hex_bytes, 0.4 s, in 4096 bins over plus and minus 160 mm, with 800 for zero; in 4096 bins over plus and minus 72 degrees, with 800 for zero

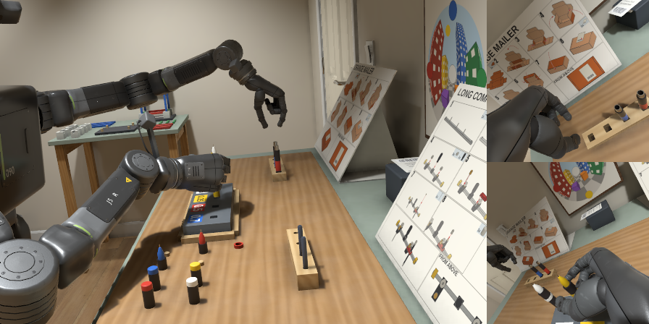R -90 259 1039, 13 28 95, 99 0 -13, 14, tips 15 27 125, 15 66 126, 6 44 75, -10 40 66, -21 39 59. L 58 232 1352, 0 100 0, -100 0 0, 13, tips 15 -27 125, 15 -67 125, 6 -43 74, -10 -40 66, -21 -39 60. Base. Camera 371, -2 24 97, 100 10 0

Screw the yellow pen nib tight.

800800800800800800F528018598008047A2801800800800800800800800800800800800800800800800DDE800800800800800800800800800800800800800800800800800800
